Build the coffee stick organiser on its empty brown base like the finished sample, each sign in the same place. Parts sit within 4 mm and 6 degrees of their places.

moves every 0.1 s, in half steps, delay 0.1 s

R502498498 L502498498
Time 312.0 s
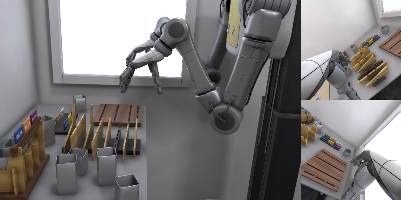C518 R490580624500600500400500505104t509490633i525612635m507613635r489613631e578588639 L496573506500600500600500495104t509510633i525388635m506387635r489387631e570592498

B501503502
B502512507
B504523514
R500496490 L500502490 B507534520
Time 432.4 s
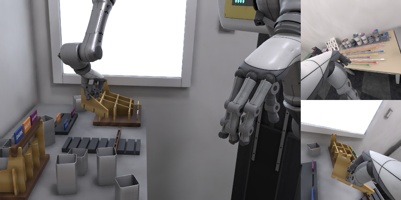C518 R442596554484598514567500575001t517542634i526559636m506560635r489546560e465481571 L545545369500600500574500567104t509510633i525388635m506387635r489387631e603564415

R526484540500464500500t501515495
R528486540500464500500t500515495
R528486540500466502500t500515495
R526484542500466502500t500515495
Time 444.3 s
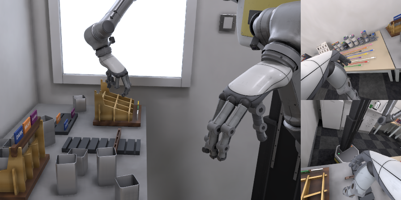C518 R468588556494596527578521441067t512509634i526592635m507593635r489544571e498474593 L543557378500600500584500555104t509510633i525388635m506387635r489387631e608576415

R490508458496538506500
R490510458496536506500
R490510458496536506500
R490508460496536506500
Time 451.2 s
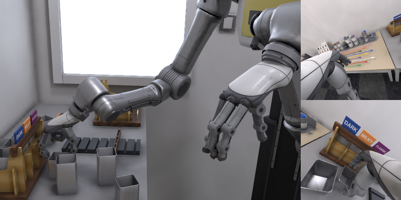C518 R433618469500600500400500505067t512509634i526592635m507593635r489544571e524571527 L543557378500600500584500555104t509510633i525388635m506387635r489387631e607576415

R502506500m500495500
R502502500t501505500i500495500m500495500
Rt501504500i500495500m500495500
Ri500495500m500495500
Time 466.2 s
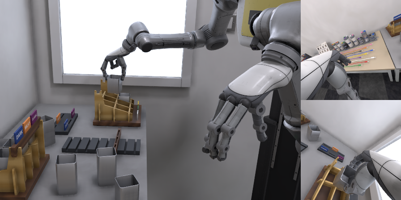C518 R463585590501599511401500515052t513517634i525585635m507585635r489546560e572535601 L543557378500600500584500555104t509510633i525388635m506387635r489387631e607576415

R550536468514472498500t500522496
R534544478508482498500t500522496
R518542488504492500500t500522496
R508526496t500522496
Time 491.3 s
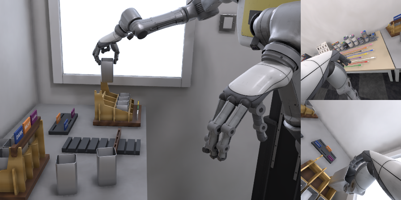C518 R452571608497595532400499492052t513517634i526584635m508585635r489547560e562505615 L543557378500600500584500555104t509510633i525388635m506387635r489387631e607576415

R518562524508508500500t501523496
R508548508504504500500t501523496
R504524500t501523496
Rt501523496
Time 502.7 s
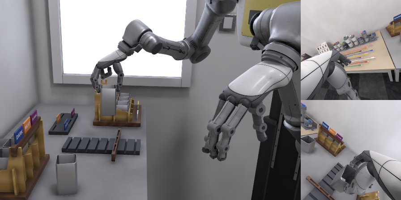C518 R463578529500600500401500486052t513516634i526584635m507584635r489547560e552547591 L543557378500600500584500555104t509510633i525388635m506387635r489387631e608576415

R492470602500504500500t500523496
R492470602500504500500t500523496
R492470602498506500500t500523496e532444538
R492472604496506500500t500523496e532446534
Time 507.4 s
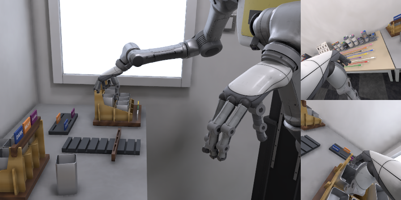C518 R454607587500600496400500498053t513515634i526583636m507584635r489547560e565542597 L543557378500600500584500555104t509510633i525388635m506387635r489387631e608576415

hold
Ri500501500m500501500
Rt500499500i500502500m500501500
Rt499496500i500505500m500505500
Rt499495500i500506500m500506500r500498505
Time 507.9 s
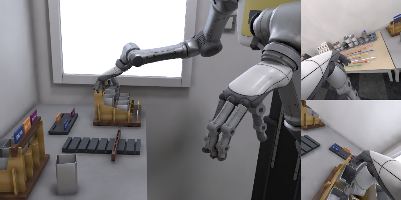C518 R454607587500600496400500498057t512513634i526586636m507586636r489547560e565542597 L543557378500600500584500555104t509510633i525388635m506387635r489387631e608576415

Rt500497500
Rt500500499i499502500r500499506
R504488500t500501500r500499506
R504474500
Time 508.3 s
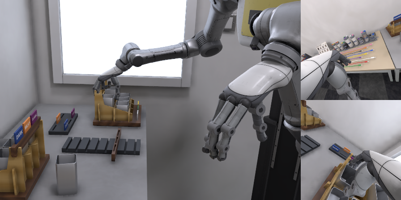C518 R454607587500600496400500498065t512510634i526591636m507592636r489545566e565542597 L543557378500600500584500555104t509510633i525388635m506387635r489387631e608576415

R502456500t500499501i500501500m500501500r500499504
R502436498t500499500r500499502
R502422486
R500414468500498500500
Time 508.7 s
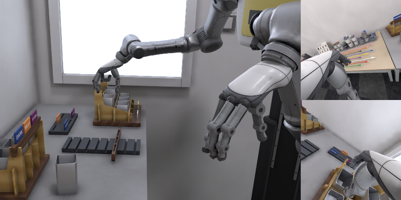C518 R454596587500600496400500498067t512509634i525592636m507592636r489544571e566538600 L543557378500600500584500555104t509510633i525388635m506387635r489387631e608576415

R498430442
R494466414502496500500
R492494398502494500500
R492508394500494500500
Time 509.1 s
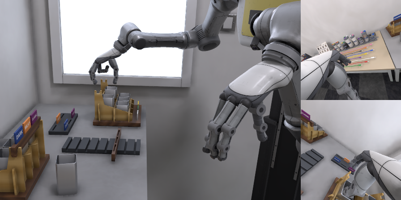C518 R453585572500600498400500496067t512509634i525592636m507592636r489543571e563537601 L543557378500600500584500555104t509510633i525388635m506387635r489387631e608576415

R494512392
R496514394500496500500
R494514396500494500500
R494514396500494500500
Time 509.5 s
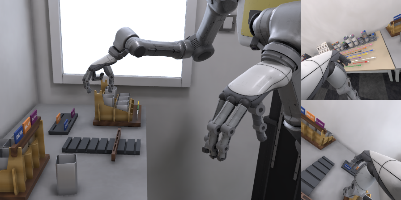C518 R451588549500600498400500493067t512509634i525592636m507592636r489543571e556547592 L543557378500600500584500555104t509510633i525388635m506387635r489387631e608576415

R494514394500494500500
R494512394500494500500
R494512396
R494514396500496500500
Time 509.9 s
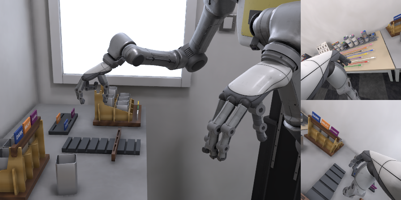C518 R449592526500600499401500489067t512509634i525592636m507592636r489543571e547556581 L543557378500600500584500555104t509510633i525388635m506387635r489387631e608576415

R494514396500494500500
R494514396500494500500
R494514394
R494514396500496502500
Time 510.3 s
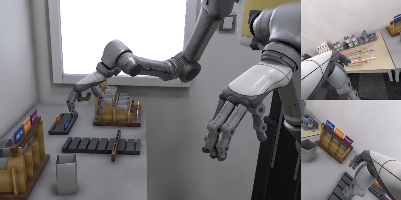C518 R448595502501600499401500485067t512509634i525592636m507592636r489543571e538564565 L543557378500600500584500555104t509510633i525388635m506387635r489387631e608576415

R494512396500494502500
R494512396500494500500e462514430
R494514396500494500500
R494514396
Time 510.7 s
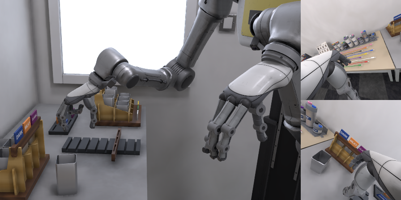C518 R446599479500600500402500482067t512509634i525592636m507592636r489543571e530569549 L543557378500600500584500555104t509510633i525388635m506387635r489387631e608576415

R494512400500496502500
R496512404500494502500
R498510418
R498506440498498500500
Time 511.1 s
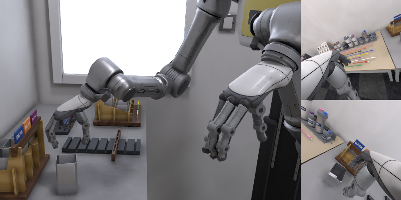C518 R445602457500600501402500478067t512509634i525592636m507592636r489543571e525570532 L543557378500600500584500555104t509510633i525388635m506387635r489387631e608576415

R498502462498498500500
hold
R502498498
hold
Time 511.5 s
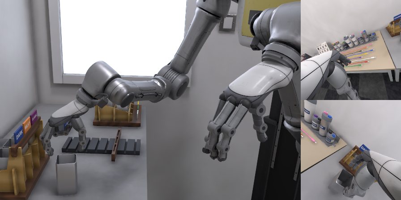C518 R444603450500600500403500477067t512509634i525592636m507592636r489543571e522570524 L543557378500600500584500555104t509510633i525388635m506387635r489387631e608576415

hold
hold
hold
R502498502
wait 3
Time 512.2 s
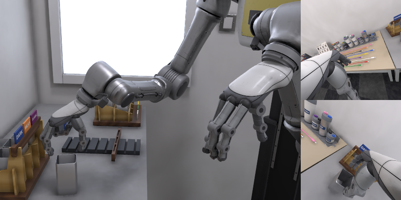C518 R444603450500600500403500477067t512509634i525592636m507592636r489543571e523570524 L543557378500600500584500555104t509510633i525388635m506387635r489387631e608576415

R500518502500502500500
R500536502
R502540500e504502502
R502534500t500502500i500499500m500498500e502502502
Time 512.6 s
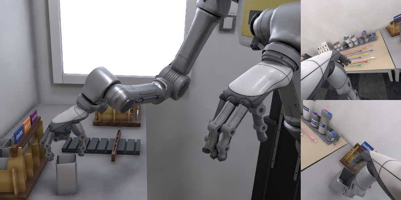C518 R444608451500600500402500478067t512509634i525592636m507592636r489543571e524571524 L543557378500600500584500555104t509510633i525388635m506387635r489387631e608576415

R502522502t501505500i500496500m500495500e502502500
R504510502500502500500t501505500e502500498
Rt501505500i500496500m500495500
R502498500t501504500i500495500m500495500
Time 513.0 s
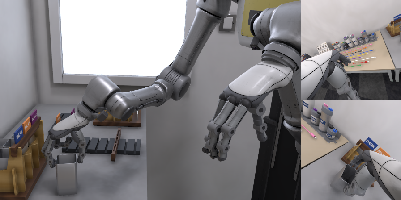C518 R444613451500600500402500479059t513514634i525589636m507588636r489543571e524571525 L543557378500600500584500555104t509510633i525388635m506387635r489387631e607576415

Rt501504500i500495500m500495500
Rt500499500i500495500m499500500
Rt500504500i500498500m499498499
Rt501514498i500495499m500494498r500500497
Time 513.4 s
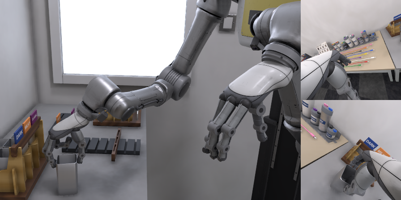C518 R444613451500600500402500479055t513514634i526584636m507586636r489543571e524571525 L543557378500600500584500555104t509510633i525388635m506387635r489387631e608576415

Rt502522497i499492499m500490498
Rt502523496i499490498m500489497r500500497
Rt502523496i499488498m499488497r500500497
R502496500t502522496r500500497
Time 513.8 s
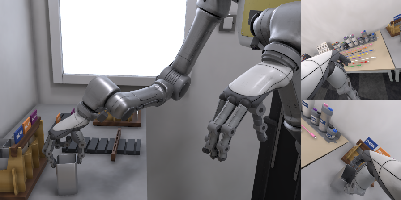C518 R444613451500600500402500479052t513517634i526584635m507585635r489543568e524571525 L543557378500600500584500555104t509510633i525388635m506387635r489387631e608576415

R502486500t502523496r500500497
R502474502t502523496r500501497
R502456510t502523496r500501497
R504438518t502523496r500501497
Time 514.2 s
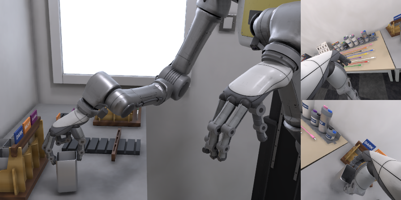C518 R444609451500600500402500479052t513516634i526584635m506584635r489544564e524571525 L543557378500600500584500555104t509510633i525388635m506387635r489387631e608576415

R506426538t502523496
R508422560500502500500t501523496m500488498r500501498
R508430578500504500500t501523496
R508440588t501523496r500501499e500490562
